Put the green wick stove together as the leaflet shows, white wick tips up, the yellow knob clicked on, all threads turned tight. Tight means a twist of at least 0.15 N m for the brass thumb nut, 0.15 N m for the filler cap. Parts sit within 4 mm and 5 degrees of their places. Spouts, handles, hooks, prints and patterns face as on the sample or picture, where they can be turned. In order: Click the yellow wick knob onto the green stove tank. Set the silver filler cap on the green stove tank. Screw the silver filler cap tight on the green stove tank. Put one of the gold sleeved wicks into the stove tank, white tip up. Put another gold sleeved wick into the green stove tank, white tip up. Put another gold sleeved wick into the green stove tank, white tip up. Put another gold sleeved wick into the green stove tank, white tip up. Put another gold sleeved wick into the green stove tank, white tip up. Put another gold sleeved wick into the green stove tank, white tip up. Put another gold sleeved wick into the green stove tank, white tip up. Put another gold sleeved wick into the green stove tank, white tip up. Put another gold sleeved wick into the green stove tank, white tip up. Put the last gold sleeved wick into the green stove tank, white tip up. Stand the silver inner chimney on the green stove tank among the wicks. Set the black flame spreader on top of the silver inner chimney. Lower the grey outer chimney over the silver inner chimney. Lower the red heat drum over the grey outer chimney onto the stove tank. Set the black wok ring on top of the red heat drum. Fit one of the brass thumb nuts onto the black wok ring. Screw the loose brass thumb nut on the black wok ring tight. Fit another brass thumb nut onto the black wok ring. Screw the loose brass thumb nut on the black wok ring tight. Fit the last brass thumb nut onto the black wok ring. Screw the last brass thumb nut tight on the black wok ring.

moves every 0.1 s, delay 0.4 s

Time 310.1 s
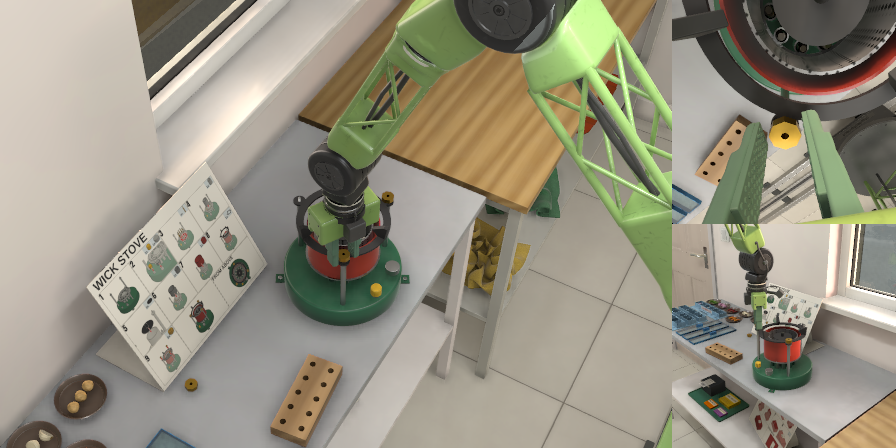C549 R505821508500600500582500557029e555657478

R500500501500459500500
R500500500500459500500
R500500499500458500500
R500500500500458500500
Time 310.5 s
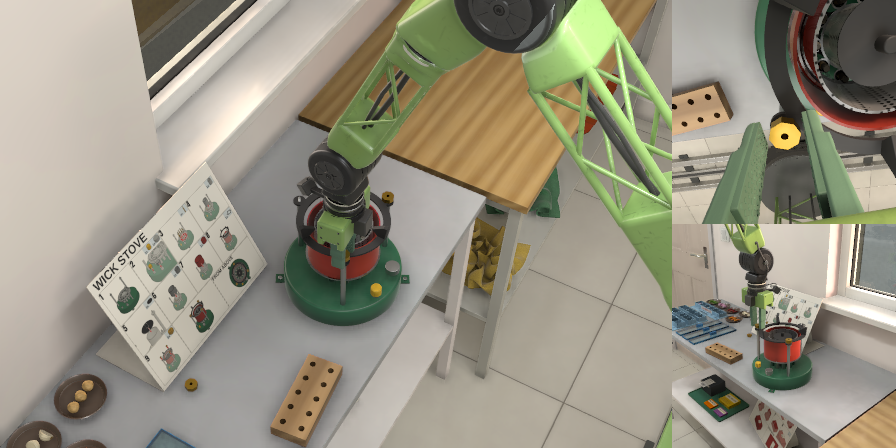C549 R505821508500600500534500594029e555657478

R500500500500458500500
R500500500500458500500
R500500500500458500500
R500500500500458500500
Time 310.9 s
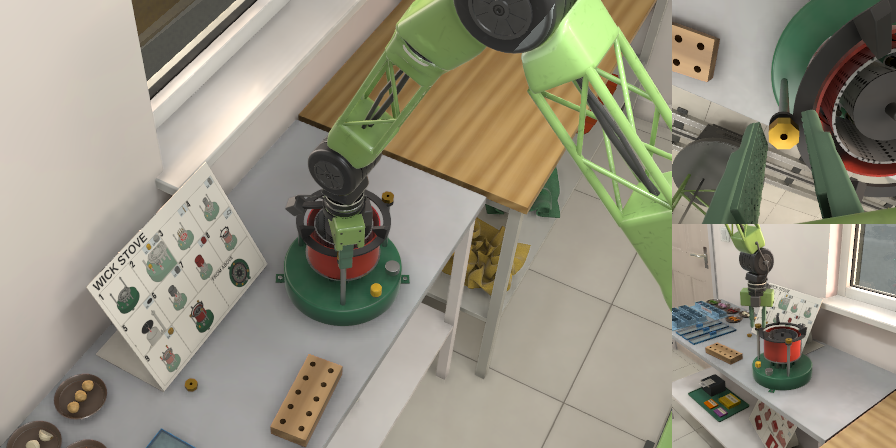C549 R505821508500600500466500594029e555658478

R500500500500458500500
R500500500500459500500
R500500500500459500500
R500500500500458500500
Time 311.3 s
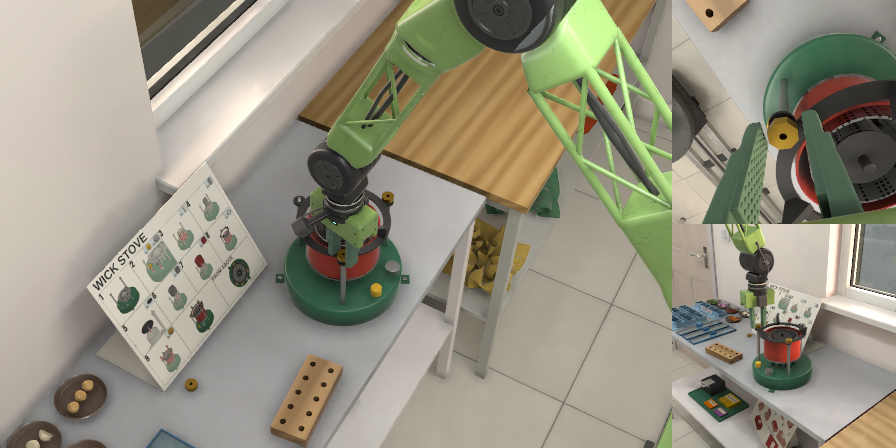C549 R505821508500600499422500563029e555658478

R500500500500458500500
R500500500500458501500
R500500500500458501500
R500500500500462500480
